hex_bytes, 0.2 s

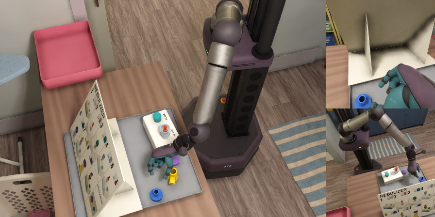R -29 1247 600, -15 85 -51, -95 1 31, 21, tips 15 22 124, 15 72 125, 6 43 74, -10 40 66, -21 39 59. Base. Camera 1345, -1 81 59, 100 1 0

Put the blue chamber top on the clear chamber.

8277F986E81280A7E9C97800800800800800800800800800800800800800800800800800800
